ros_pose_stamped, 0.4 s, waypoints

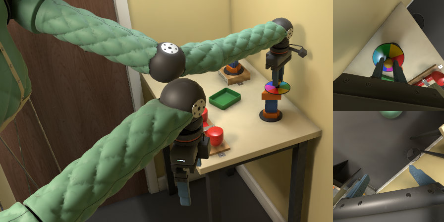R 743 -219 386, 0 0 -100, 0 100 0, 110. L 896 574 152, -1 0 -100, -44 -90 0, 25. Base. Camera 937 -899 1072, -26 78 -57, 96 24 -11
right_pose: {position: {x: 0.7433, y: -0.2186, z: 0.3864}, orientation: {x: 0.000, y: -1.000, z: -0.001, w: 0.001}}
right_gripper: {position: 0.1100}
left_pose: {position: {x: 0.8960, y: 0.5743, z: 0.1523}, orientation: {x: 0.974, y: -0.224, z: -0.005, w: 0.001}}
left_gripper: {position: 0.0250}
base: {forward: 0.0000, left: 0.0000, turn_left: 0.000}

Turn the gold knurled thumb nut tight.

right_pose: {position: {x: 0.7434, y: -0.2185, z: 0.3864}, orientation: {x: 0.000, y: -1.000, z: 0.000, w: 0.001}}
left_pose: {position: {x: 0.8961, y: 0.5741, z: 0.1520}, orientation: {x: 0.975, y: -0.220, z: -0.006, w: 0.001}}
left_gripper: {position: 0.0004}
